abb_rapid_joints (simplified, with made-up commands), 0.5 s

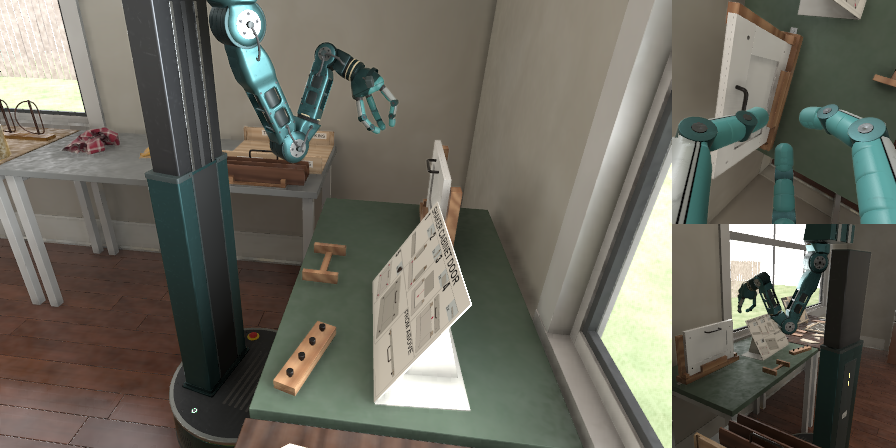R joints -59 17 140 -58 -99 -160, 391 217 387, 48 -4 -87, -87 6 -48, 34, tips 0 -25 153, 22 12 152, -22 13 152. Torso joints 791. Base. Camera 689 -969 712, -30 83 -47, 94 35 2
MoveAbsJ [-59.1,16.9,139.7,-57.8,-99.4,-159.6], v10, fine, tool0;
g_MoveTo 33.7;
Set_thumb [0.0,-25.0,152.7];
Set_index [21.6,12.5,152.3];
Set_middle [-22.1,12.7,152.2];
Set_torso [790.9];
Set_base [0.0,0.0,0.0];

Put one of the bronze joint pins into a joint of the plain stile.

MoveAbsJ [-59.0,17.2,139.7,-57.7,-99.5,-159.9], v80, fine, tool0;
g_MoveTo 34.1;
Set_thumb [0.0,-25.2,152.8];
Set_index [21.7,13.0,152.4];
Set_middle [-22.4,12.8,152.3];
Set_torso [762.3];
Set_base [0.1,0.0,0.0];
